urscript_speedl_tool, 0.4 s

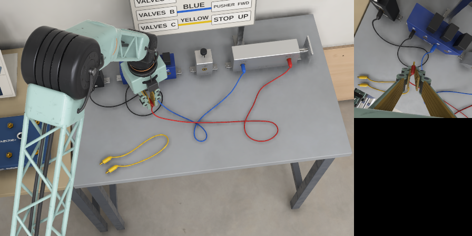R -156 1491 765, 0 100 -1, 87 0 49, 12. Camera 2426, -4 90 42, 100 4 0

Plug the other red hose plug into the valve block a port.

speedl(in_tool([0.167, 0.008, 0.036, 0.01, 0.00, 0.85]), a=5)
rq_move(254)
